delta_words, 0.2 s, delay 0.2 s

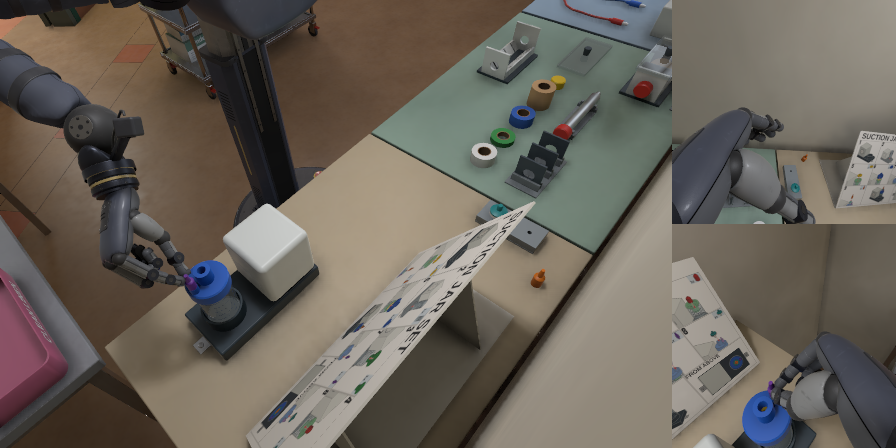R -264 498 307, 60 77 -21, -33 0 -94, 0, tips 16 40 124, 16 54 126, 6 43 71, -10 40 63, -21 39 57. L 298 307 691, -48 59 -65, -82 -4 56, 96, tips 15 12 123, 21 -106 124, 4 -106 125, -13 -107 122, -28 -104 102. Camera 683, -7 79 61, 100 9 0

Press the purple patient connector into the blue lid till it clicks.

R left 3 away 3 cw 6 open 1t500507498i502490497m500500501r500500501l501500501 L right 0
